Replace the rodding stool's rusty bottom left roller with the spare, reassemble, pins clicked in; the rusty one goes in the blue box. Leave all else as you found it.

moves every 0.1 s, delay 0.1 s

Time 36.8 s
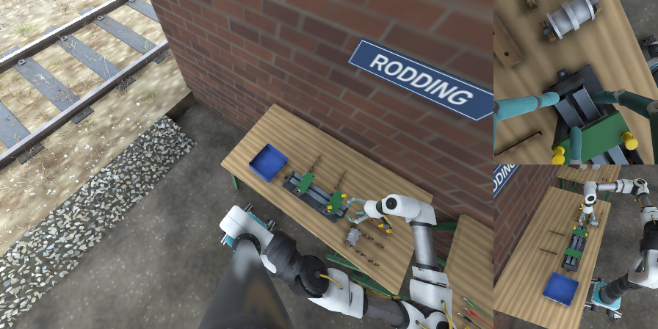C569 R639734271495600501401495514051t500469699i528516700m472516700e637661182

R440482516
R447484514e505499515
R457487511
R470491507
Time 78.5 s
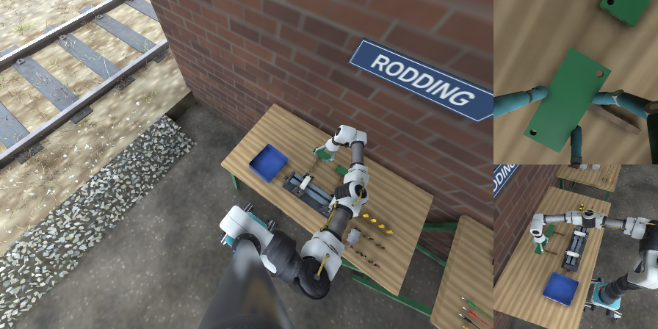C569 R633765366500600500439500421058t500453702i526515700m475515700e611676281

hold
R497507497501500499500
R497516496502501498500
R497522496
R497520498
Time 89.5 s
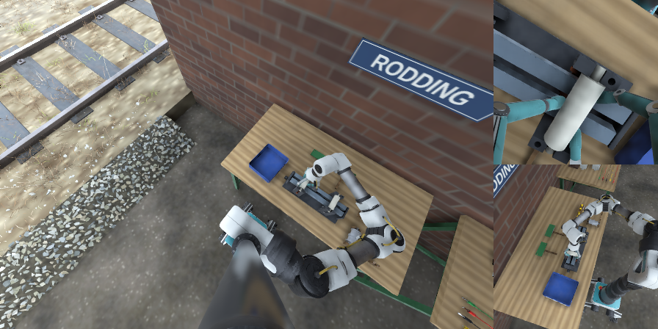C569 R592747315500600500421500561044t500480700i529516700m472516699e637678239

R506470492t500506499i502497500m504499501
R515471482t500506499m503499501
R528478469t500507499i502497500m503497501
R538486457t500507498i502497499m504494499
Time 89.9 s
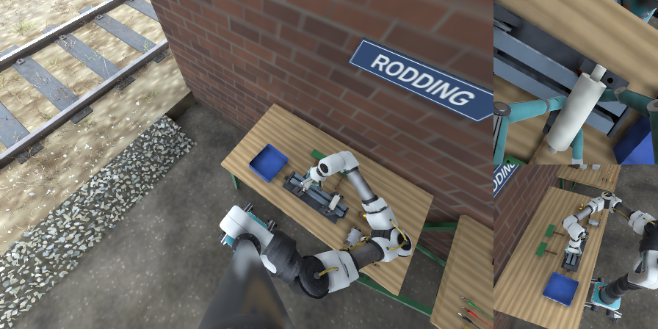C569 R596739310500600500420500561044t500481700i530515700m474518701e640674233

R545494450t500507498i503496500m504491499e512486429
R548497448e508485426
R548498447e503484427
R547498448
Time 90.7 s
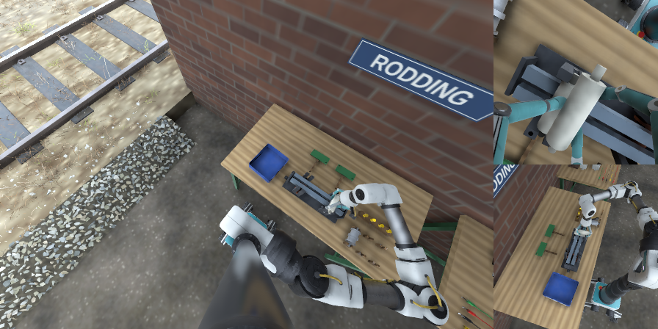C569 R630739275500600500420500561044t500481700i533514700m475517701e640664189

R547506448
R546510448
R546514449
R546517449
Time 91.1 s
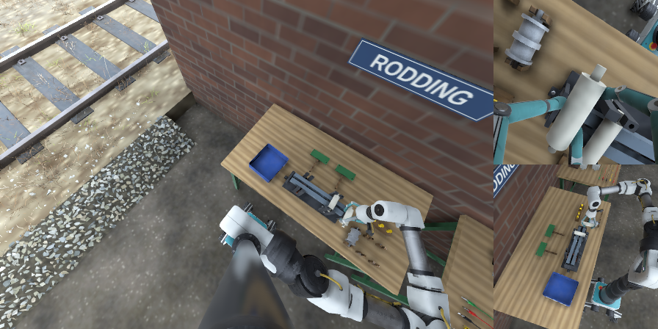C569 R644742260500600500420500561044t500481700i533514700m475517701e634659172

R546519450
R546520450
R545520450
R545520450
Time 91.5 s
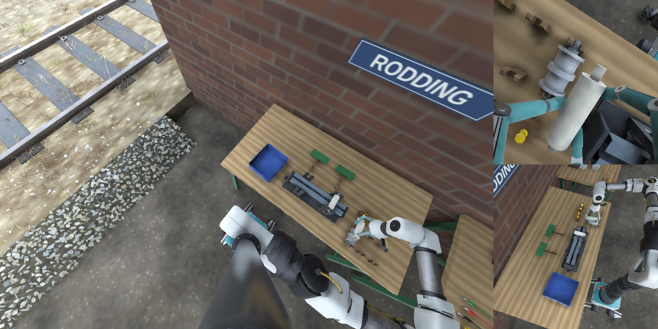C569 R660749243499600500420500561044t500481700i533514700m475517701e628655163

R543523452
R539527456
R530528467
R518526478
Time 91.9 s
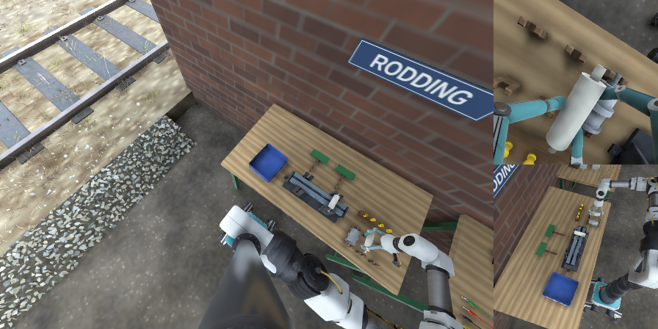C569 R674759228499600500420500561044t500481700i533514700m475516701e626654160

R508517489
R502508496
R499501499500501499500
R499499500
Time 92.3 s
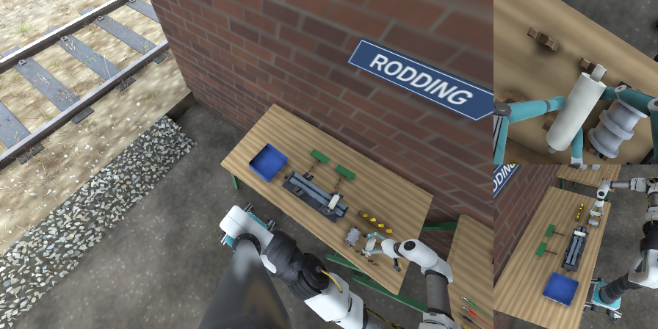C569 R676763226500600500421500561044t500481700i533514700m475516701e626655160

hold
hold
hold
R499506500502501498500
R500514500504502497500
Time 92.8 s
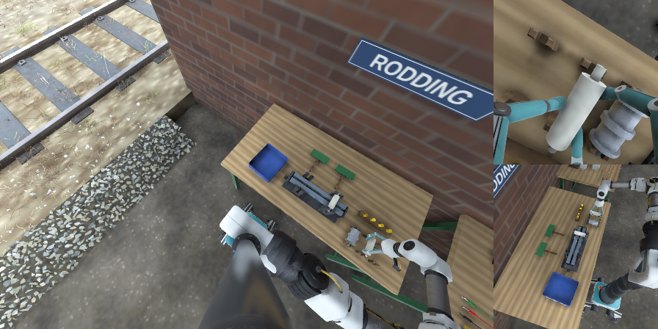C569 R676764226501600500421500561044t500481700i533514700m475516701e626655160

R500517500504502497500
R500515500503501498500
R499512501
R498511500
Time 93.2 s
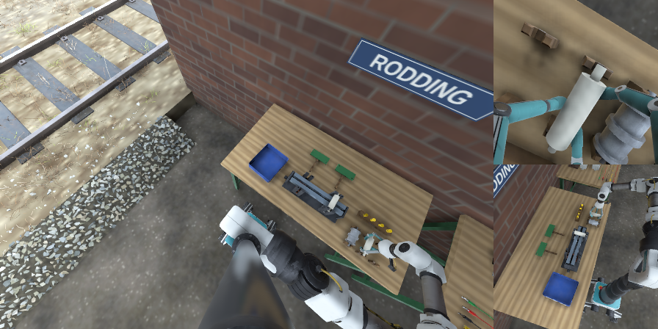C569 R677769226503600504422500563044t500481700i533514700m475516701e626655160

R498509500
R499507500
hold
hold
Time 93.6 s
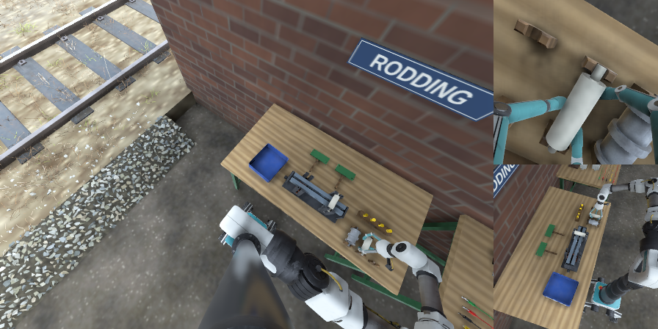C569 R677773226503600504422500563044t500481700i533514700m475516701e627656161

R498499500
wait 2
Rt500501500i500498500m500499500
Rt500501500i500501500m501500500
Rt500499500i501501500m499500500
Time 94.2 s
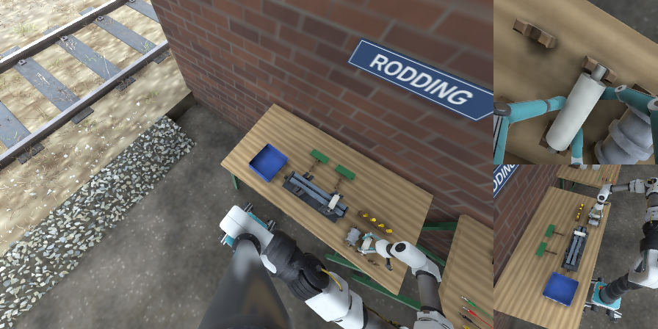C569 R677773226503600504422500563045t500480700i533514700m475517701e627656161

Rt500499500i502501500m498500500
Rt500498500i503501500m497500500
Rt500498500i503501500m497501500
Rt500487499i506505500m493503499
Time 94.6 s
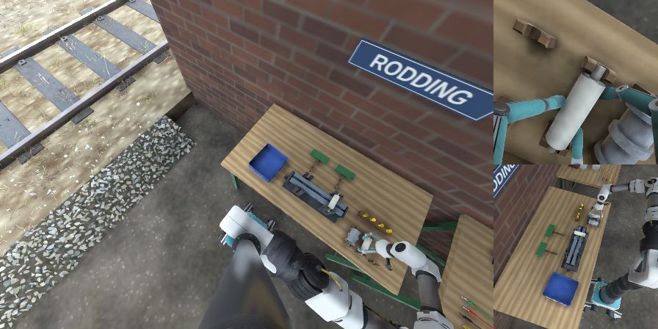C569 R677773226503600504422500563050t500477701i535516700m472518701e627656161

Rt500486499i504505499m494502499
Rt500490499i501504499m497500499
Ri497501499m501498499
R498496501i496499500
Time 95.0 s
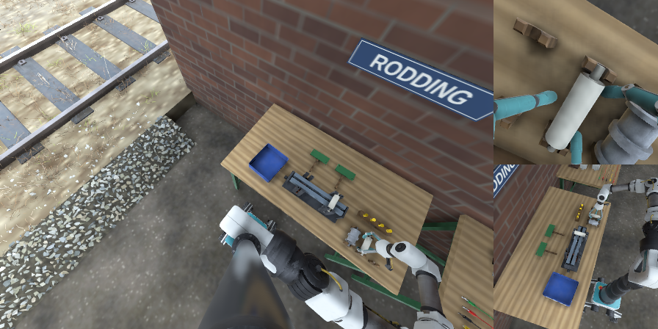C569 R677773226503600504422500563065t500464700i538521700m467519700e627656161

R496492502i495498500m502499500
R496483502i496498500
R496473501i496498500
R497462502
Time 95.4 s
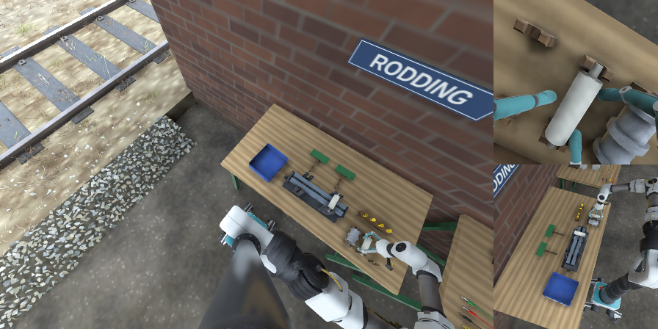C569 R676770227503600504422500563060t500465700i533519699m469518700e626655159

R495452504i498499500
R488451514
R476459529499500501500
R465469543
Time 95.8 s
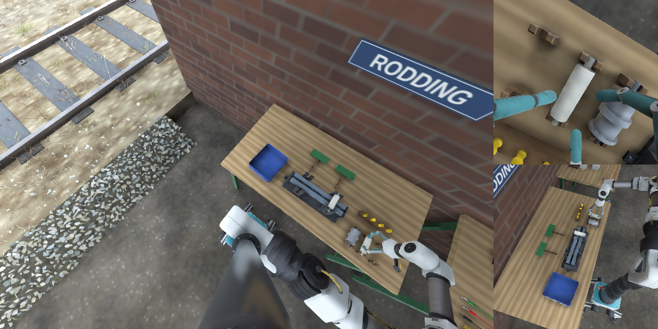C569 R675756230504600504422500563058t500465700i531518700m470518700e624652157

R459477552498499501500
R456480555
R455481555499499501500
R456482555499499501500e519515532
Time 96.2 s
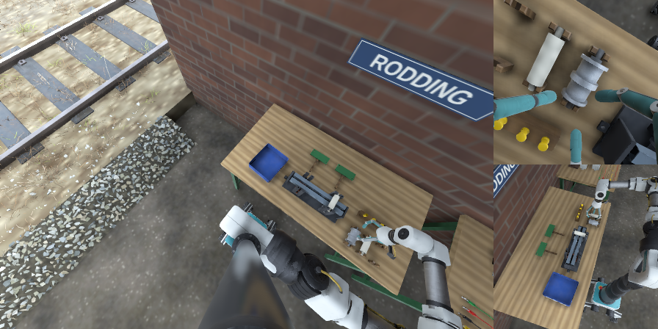C569 R660747248503600503422500562058t500465700i531518700m470518700e629656164

R456482555e519513537
R456483556499500501500
R455484556499500501500
R456488555499499501500
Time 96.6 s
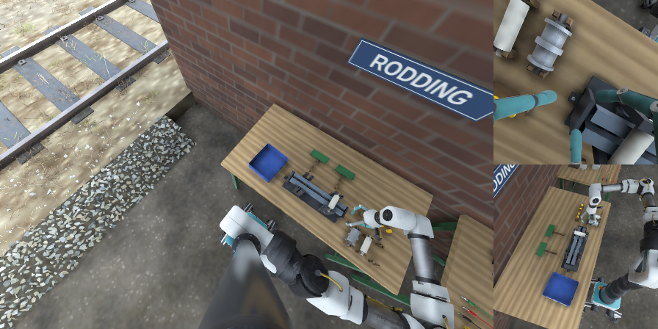C569 R646742267502600501421500562058t500465700i531518700m470518700e636661178

R456492554499499501500
R461498548499499501500
R468503538499500501500
R478505525
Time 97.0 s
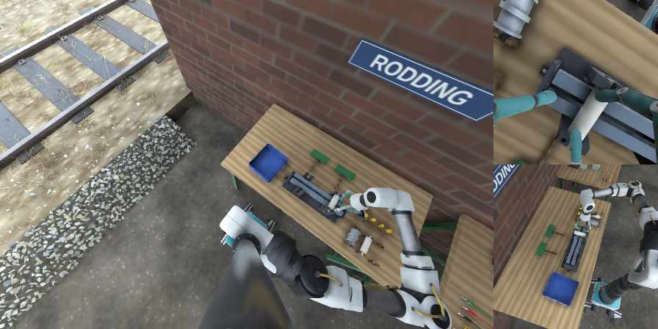C569 R634741281501600500421500561058t500465700i531518700m470518700e640667194

hold
hold
hold
hold
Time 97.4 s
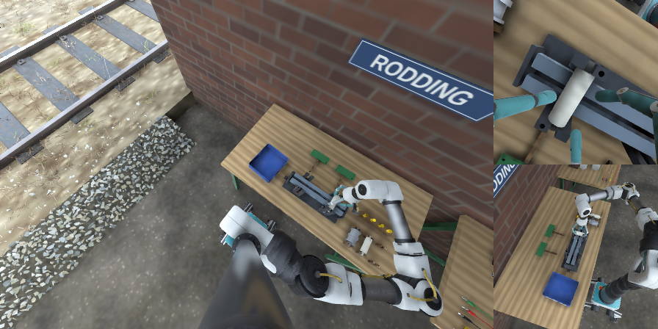C569 R630742286500600500421500561058t500465700i531518700m470518700e641668198

hold
R499508500t500502500i498499500m502499500
R499516500t500504499i494497499m506496499
R499525499t500502500i498499500m501499500e499504498
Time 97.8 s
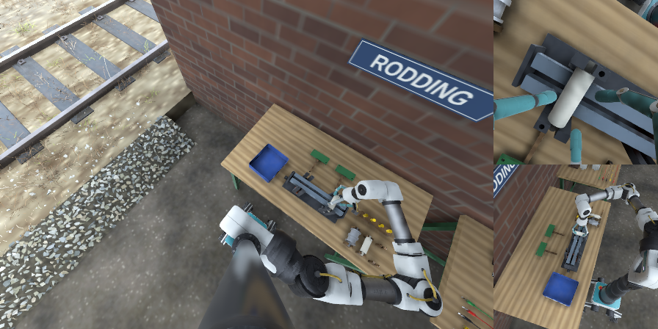C569 R630744286500600500421500561054t500466699i529517699m471517699e641669198

R499526499
R500522499
R501516498
hold
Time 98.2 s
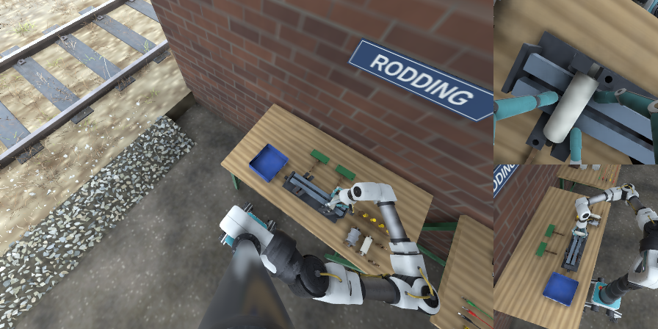C569 R631752285500600500421500561053t500467699i528516699m471517700e641670198

hold
Ri501500500
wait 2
Rt500504501i496496500m504496500
Ri497495500m504495500
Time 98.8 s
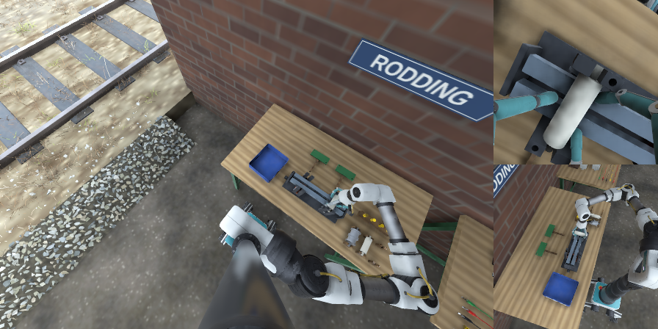C569 R631753285500600500421500561054t500467699i528518699m471518700e641670197

Rt500504500i498494500m503494500
Rt500506500i498493500m503493500
Rt500506500i499494500
Rt500505500m500495499
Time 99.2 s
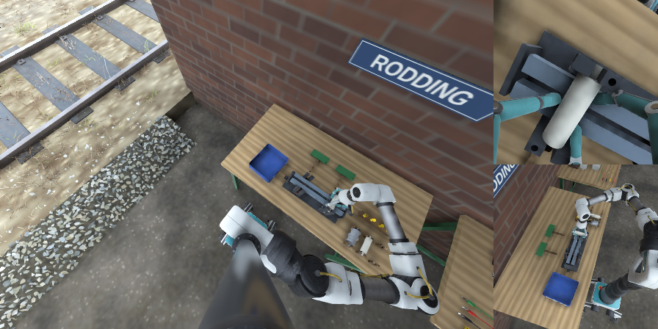C569 R631753285500600500421500561041t500473700i524513700m477513700e641670197

R500500499
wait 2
R500491499
R500483499
R500475499
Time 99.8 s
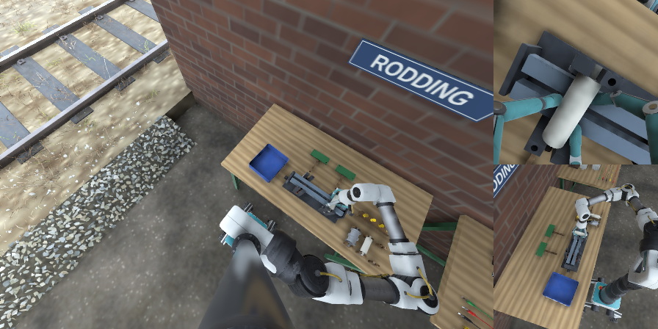C569 R631752285500600500421500561041t500474701i524513700m476513699e641670197

R500471498
R503469494
R509470488
R519479475t500508498i502504499m498504501
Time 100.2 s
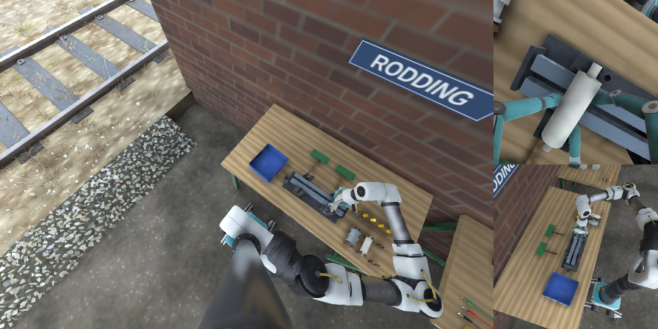C569 R632744284500600500421500561041t500473701i524512700m476512699e641667195

R529490463i501505499m497507501
R537501454t500509498i501505499m497508501
R540508450t500507498i502501499m497504500
R540512450t500506499i502497500m498497500
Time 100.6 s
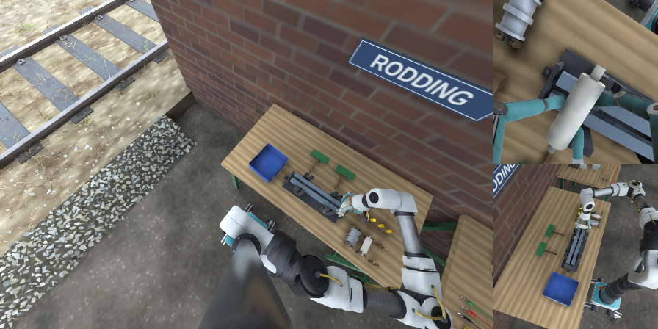C569 R642741272500600500421500561044t500479699i525519699m474520700e638663182

R541514450i501494501m501493500
R540516450
R540516450
R540516450t500505500i498495500m503492499
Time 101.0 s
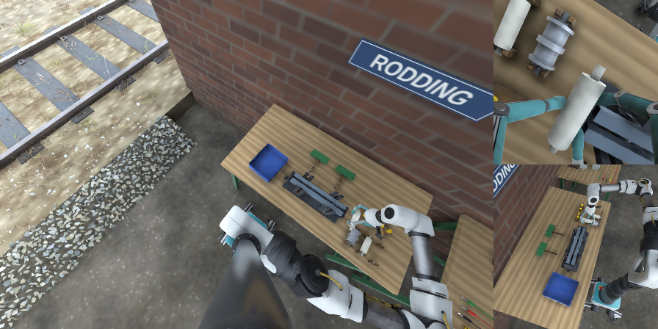C569 R656747256500600500421500561043t500479700i526517700m474519700e632659170

R540516450i498493499m503491499
R540516450t500506499i497492498m504491498
R540516451t500508498
R540516450m504493499
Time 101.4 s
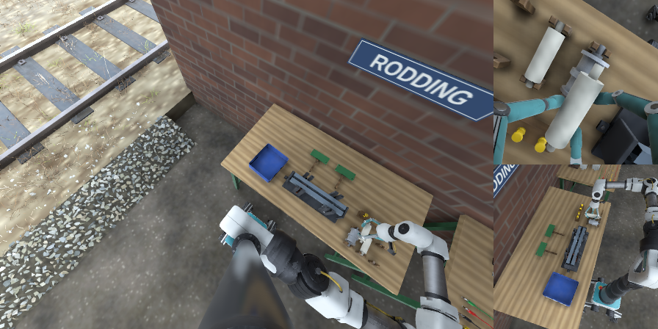C569 R670753240500600500421500561042t500477701i525514699m474515700e628656163

R540516451i499495499m504492498
R539516451
R537516455
R530514462
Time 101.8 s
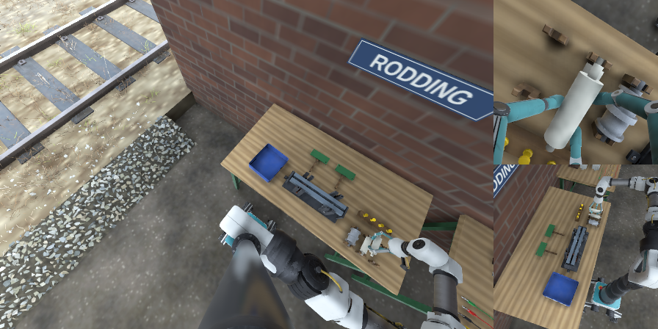C569 R685759222499600500421499561040t500477701i525514699m476513699e627655161

R521512472
R511507483
hold
R500499498
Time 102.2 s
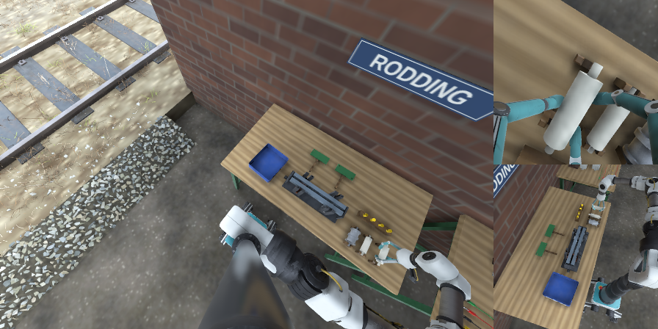C569 R691763214500600500421500561040t500477701i525514699m476513699e627655161

R499498500
hold
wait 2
R499506500498501501500
R501514500497502502500
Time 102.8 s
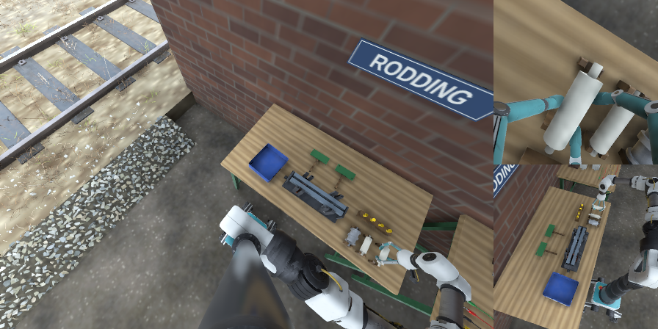C569 R691763214500600500421500561040t500477701i525514699m476513699e627656161

R501517500
R500515500
R498511499
R498509500
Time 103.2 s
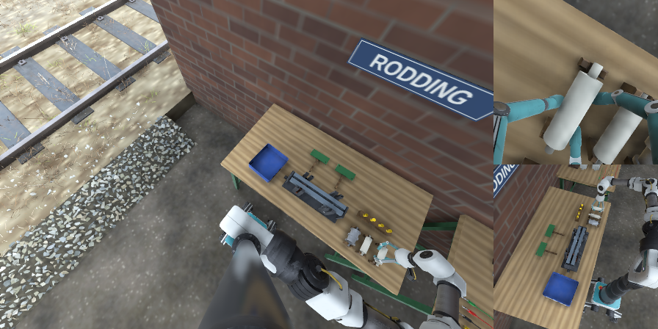C569 R691769214498600497422500562040t500477701i525514699m476513699e628659164

R498508500
R499507500
R498504500
R498501500
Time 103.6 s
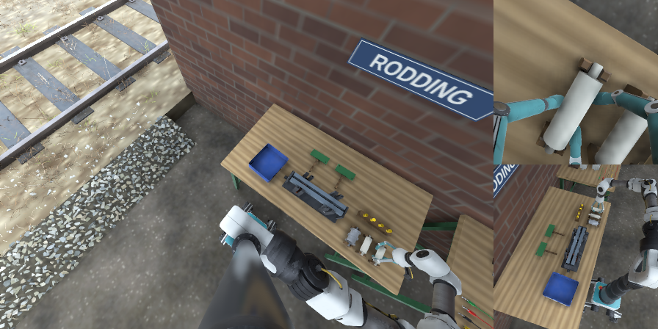C569 R691772214498600497422500563040t500477701i525514699m476513699e629660165

hold
hold
Rt500504498i500501500m499501500
Rt500501499i500501500m500501500
Rt500499500
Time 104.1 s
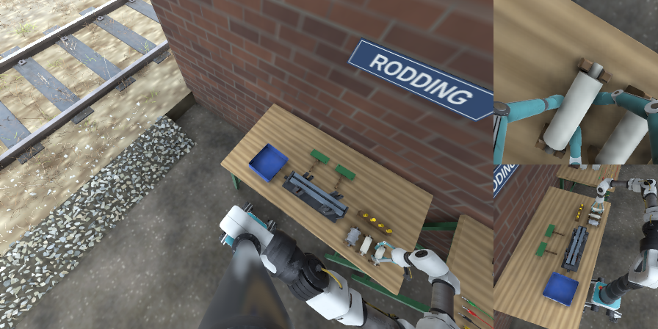C569 R691773214498600497422500563041t500477701i524515699m475515699e629660165

Rt500499501i501499500m499499500
Rt500498500i502500500m498500500
Rt500498500i503501500m497500500
Rt500494499i506503500m494503500
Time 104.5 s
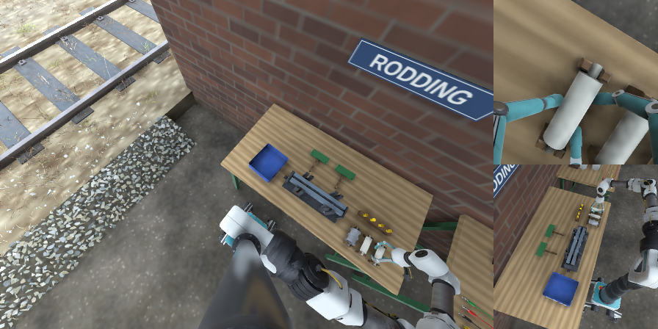C569 R691773214498600497422500562044t500474701i526515699m474515699e629660165

Rt500488499i509505500m491505500
Rt500491499i506503500m494504500
Ri502501500m498502500
R498498500t500500499i498499500m502499500
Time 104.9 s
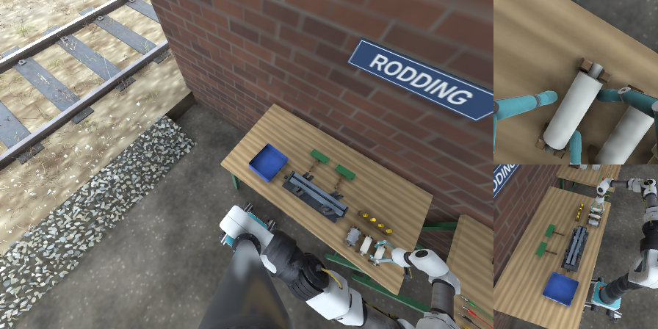C569 R692773214498600497422500562063t500464700i533519699m466519699e629660165

R497495501i497498500m503498500
R496489502
R496480502t500501500
R497471501
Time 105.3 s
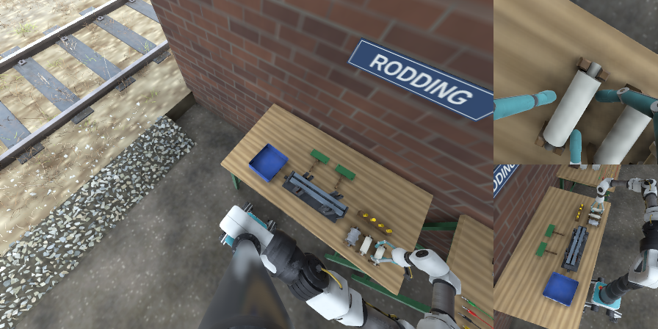C569 R691770214498600497422500562058t500464699i531517699m469518699e629659164

R498459500500498500500
R496452502500495501500
R487455512500489501500
R476464525500483500500
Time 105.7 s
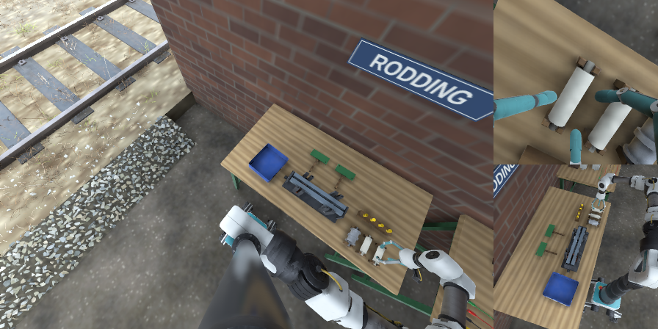C569 R690756215498600497419500558058t500465699i531517699m469517699e627655161

R467474537500479500500
R461481544500477500500
R458484547501476501500
R456486549501476501500
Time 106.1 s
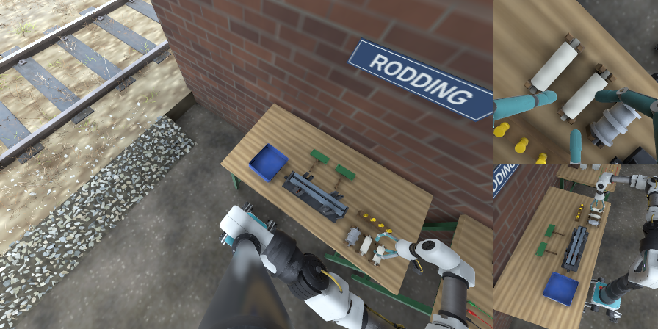C569 R677749231499600497406500533058t500465699i531517699m469517699e627654161

R456486549501476500500
R455487549501477500500
R456486549501477500500e511508518
R456487548500477501500e513508522
